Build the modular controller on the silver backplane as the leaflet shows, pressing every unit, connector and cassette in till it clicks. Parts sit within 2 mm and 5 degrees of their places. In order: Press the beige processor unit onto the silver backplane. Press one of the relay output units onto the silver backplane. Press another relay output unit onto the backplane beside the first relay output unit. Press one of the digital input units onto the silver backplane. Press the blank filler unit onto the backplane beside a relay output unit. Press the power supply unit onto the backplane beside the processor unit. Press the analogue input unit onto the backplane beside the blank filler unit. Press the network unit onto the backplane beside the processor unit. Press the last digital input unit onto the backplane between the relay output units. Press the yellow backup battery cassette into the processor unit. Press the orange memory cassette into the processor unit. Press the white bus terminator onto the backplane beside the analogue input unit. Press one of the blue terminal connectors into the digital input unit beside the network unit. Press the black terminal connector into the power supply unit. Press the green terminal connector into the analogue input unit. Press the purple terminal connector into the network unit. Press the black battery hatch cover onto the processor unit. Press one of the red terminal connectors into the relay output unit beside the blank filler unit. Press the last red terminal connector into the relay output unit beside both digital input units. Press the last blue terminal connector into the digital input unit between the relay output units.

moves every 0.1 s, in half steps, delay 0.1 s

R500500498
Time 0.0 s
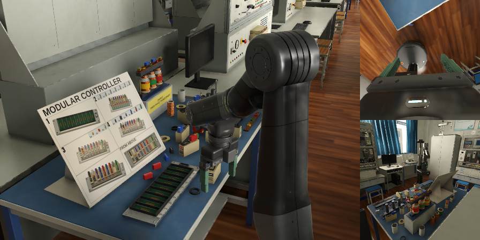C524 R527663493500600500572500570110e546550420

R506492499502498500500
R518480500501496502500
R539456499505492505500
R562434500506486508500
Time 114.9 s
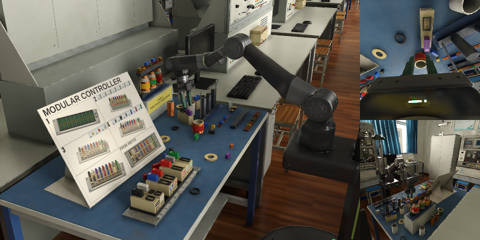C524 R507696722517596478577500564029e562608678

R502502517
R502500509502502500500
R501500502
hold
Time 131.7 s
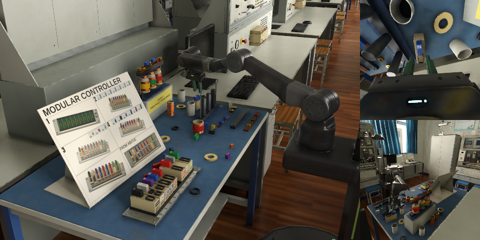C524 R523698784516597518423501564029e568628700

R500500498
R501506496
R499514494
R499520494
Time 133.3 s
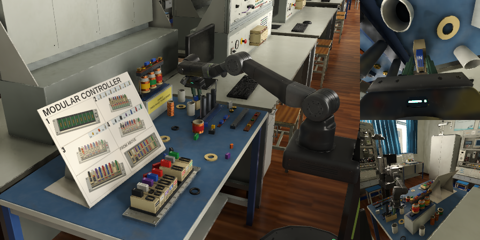C524 R522708783516597518423501564029e567632700

hold
hold
hold
hold
R500482498
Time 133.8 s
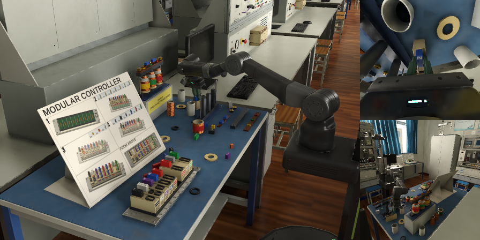C524 R522708783516597518423501564015e567632700

R500460498
R501426496
R501398494
R497382487502506500500
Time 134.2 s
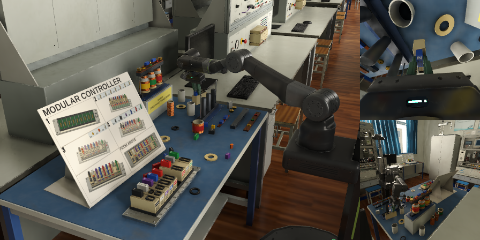C524 R522701783516597518423501564015e568629699

R491388469500510500500
R476416437500516500500
R461448405500520500500
R453476386500522500500
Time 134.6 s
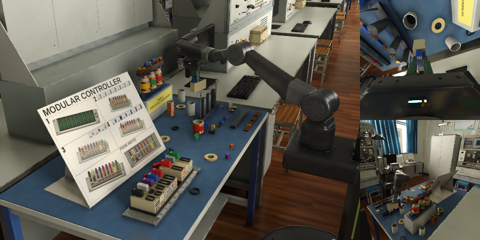C524 R518678774517597517429500571015e568618694

R451492384500522500500
R453498384500522500500
R452498382500522500500
R452498382500522500500
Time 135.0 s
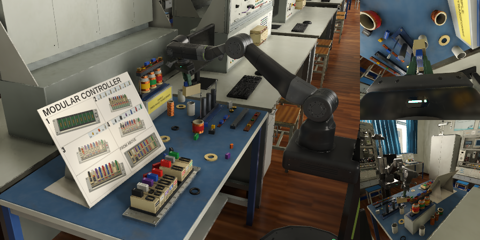C524 R507676750519597514442500581015e564607681

R452500382498522500500
R454500382498522500500
R456498381500522500500
R460498380500522500500
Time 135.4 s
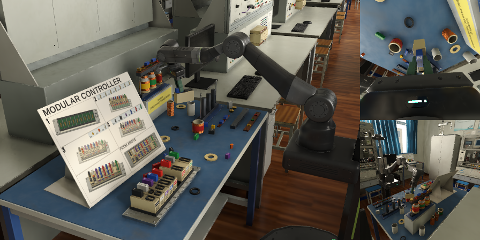C524 R497676724522597511456500590015e559602668

R462500380500522500500
R467502379498522500500
R471502378498522500500
R475500377500522500500
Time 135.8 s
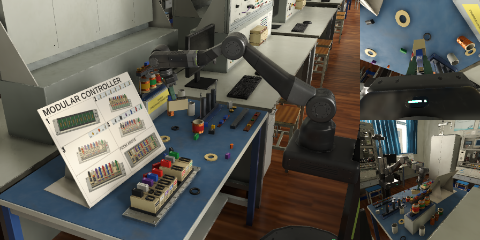C524 R488677699523597507471500596015e556600655

R478502376500522500500
R482502375500522502500
R484504375498522501500
R488504376498522500500
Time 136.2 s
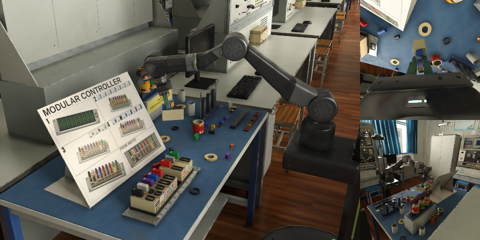C524 R484678675524597504486499599015e555598642

R492504375498522500500
R497504374500522500500
R501504375500522500500
R503504375500522500500
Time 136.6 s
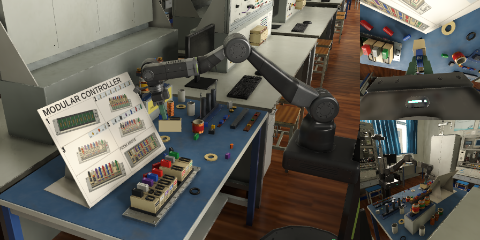C524 R481679645524597500504499600015e555596630

R504506378498522500500
R505506376498522500500
R503506375500522502500
R503504375500522502500
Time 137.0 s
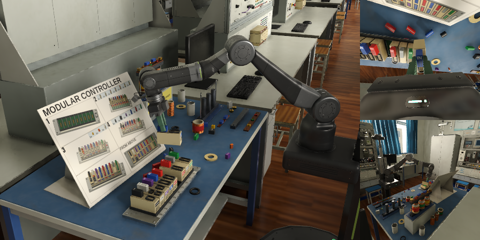C524 R481681621524597496519500598015e556595618

R504504378498522500500
R503506382498522500500
R503504392500520500500
R504502423500514500500
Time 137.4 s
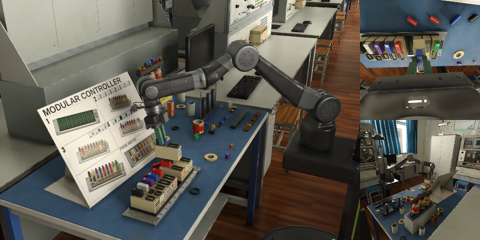C524 R481683591523597492536500593015e557597605

R504500456498508500500
R503498480
R502498492
R502498499
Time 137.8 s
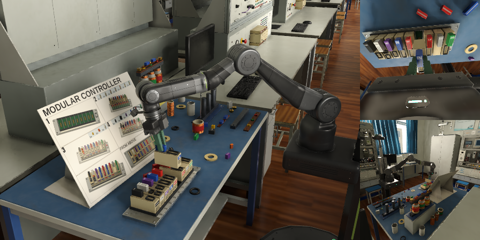C524 R481683582522597490541500591015e557599600

hold
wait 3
R503496503
R505496505
hold
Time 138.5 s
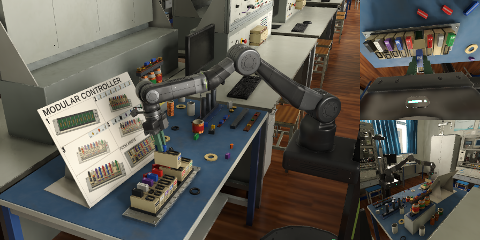C524 R481683582522597490541500591015e557599600

hold
R502498500
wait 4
R504506501
R502516500
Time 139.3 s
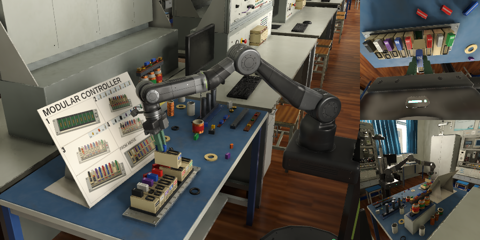C524 R481683583522597490541500591015e557599600

R502536500
R502550500
R504560501
R502556500
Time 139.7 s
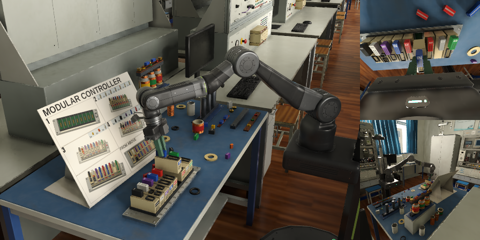C524 R481689583523597490541500591015e555602599

R502542500
R502526500
R502516500
R504512501
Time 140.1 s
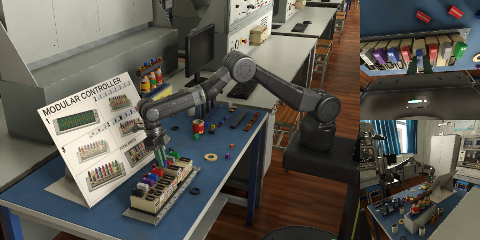C524 R481701582522597490541500591015e553606599

R504512501
R502512500
R501516502
R503522503
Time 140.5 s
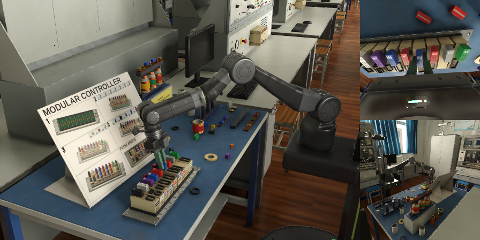C524 R481703582522597490541500591015e553607598

R503518503
R503520503
R503522503
hold
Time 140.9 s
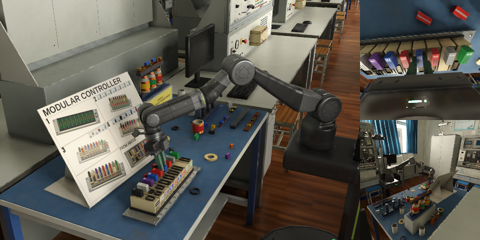C524 R481705582522597490541500591015e552609598

hold
R503510503
R503500503500500500510
R503498503500500500508
hold
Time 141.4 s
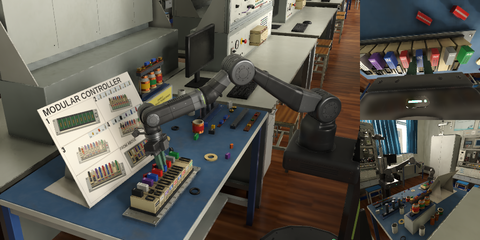C524 R481705582522597490541500591015e552608598

hold
hold
hold
hold
hold
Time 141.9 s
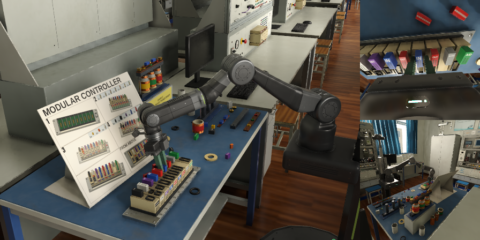C524 R481706583522597490541500591023e552608598

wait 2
R502480500
R503460503
R512434519501502502500
R521422542503502505500
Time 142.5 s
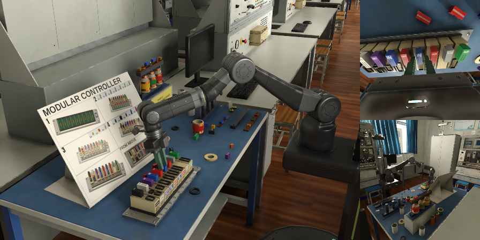C524 R481703583522597490541500591023e553606599

R534436574503502505500
R545466599501502504500
R552488613501504504500
R553496615503502505500
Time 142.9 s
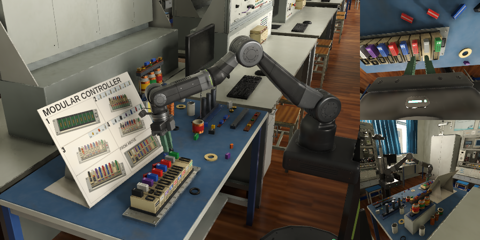C524 R488690597519598491543500590023e561591607

R555500616503502505500
R553500615503502505500
R553500615505502505500
R553500615505502505500
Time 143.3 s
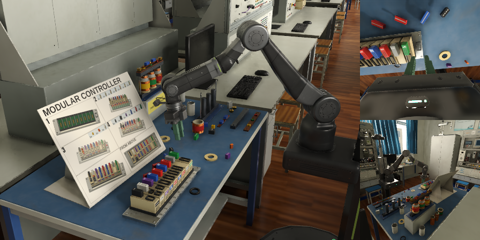C524 R499690622515599492545501589023e568580619

R555500616503504505500
R553500615503504505500
R553500615503502505500
R553500615503502505500
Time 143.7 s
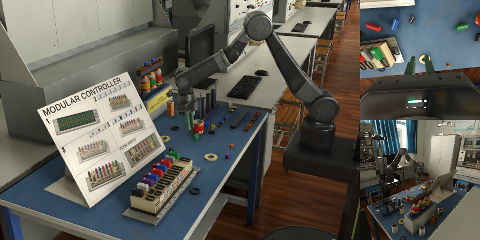C524 R510690646511599494547501588023e574574631

R553500615505504505500
R553500615
R553500615503502503500
R554500613505502505500
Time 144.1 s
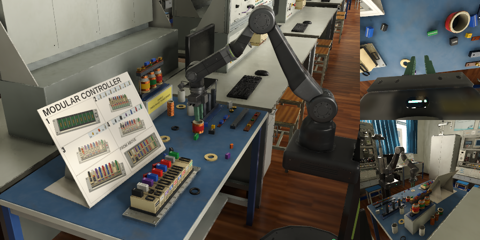C524 R520690668507600495548501587023e580571643

R554500613505504505500
R554502613505504505500
R552510613503502505500
R549524606503502505500
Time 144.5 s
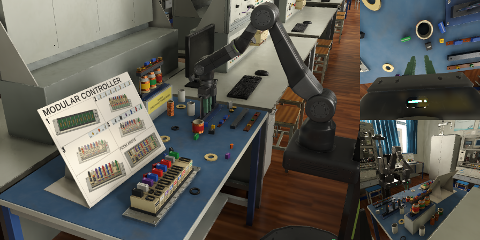C524 R532691696503600498550500586023e585570655

R537554580503502503500
R523576551503502503500
R511568523
R505542505
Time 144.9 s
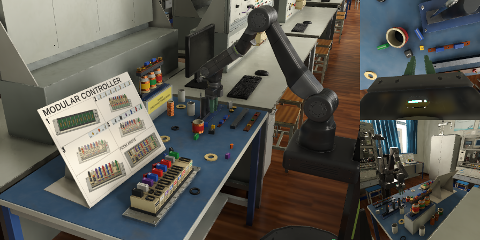C524 R540701713500600499552501586023e584575667

R502520499
R501510496502500500500
R500504498
hold
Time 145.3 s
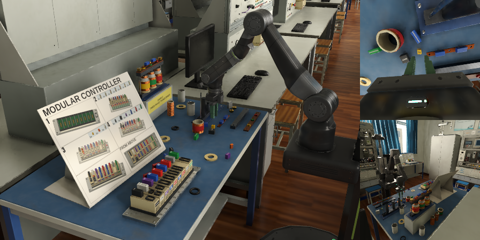C524 R541708714500600499552500586023e581579669

hold
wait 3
R499500496
hold
hold
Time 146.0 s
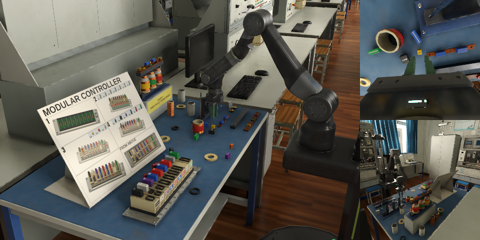C524 R540708714500600500552500586023e581579669

hold
R502508499
R500518498
R500532498
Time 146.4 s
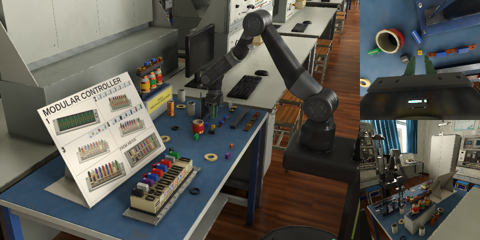C524 R540709714500600500552500586023e580579669

R500542498
R500540498
R500530498
R500524498
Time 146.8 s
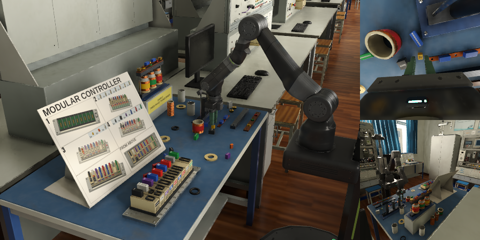C524 R540717714500600500552500586023e576584671

R502522499
R500512498
hold
hold
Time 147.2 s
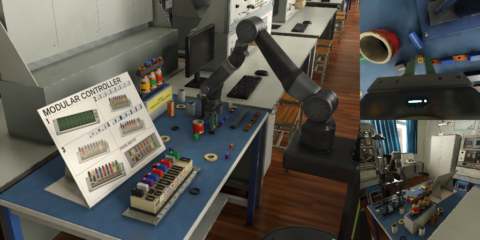C524 R540721714500600500552500586023e574587672

R502498499500500500477
hold
hold
hold
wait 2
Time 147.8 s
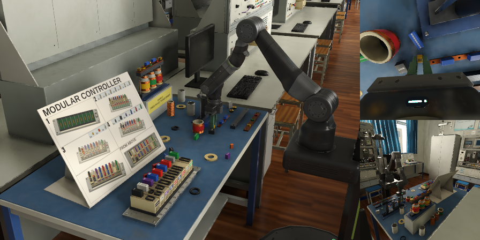C524 R540721714500600500552500586013e574587672

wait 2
R500482500
R500462500
R502428499
R503400497
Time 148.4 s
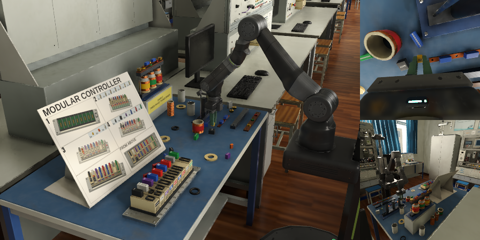C524 R540718714500600500552500586013e576584671

R497384487
R491388469
R479416433
R468452402500498500500
